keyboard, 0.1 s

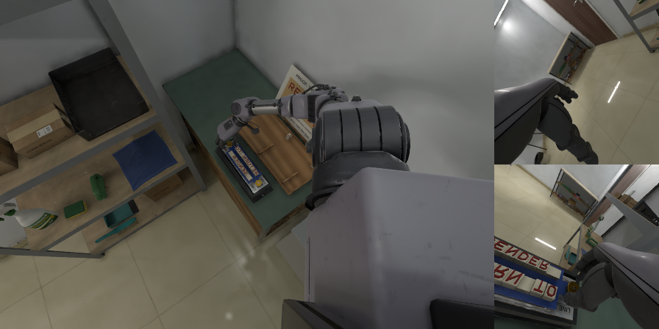R -84 886 496, -4 100 -1, -92 -4 -39, 32, tips 16 22 125, 22 69 126, 5 69 125, -11 40 66, -27 37 59. L -149 819 -324, -3 94 -34, 96 12 25, 96, tips 15 12 123, 26 -105 124, 5 -106 125, -16 -106 122, -40 -102 103. Base. Head -83 66. Camera 1751, 0 91 41, 100 0 0

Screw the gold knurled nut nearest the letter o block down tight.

R> d1 f2 q12 x4 index 0 -2 1 middle 0 -1 0
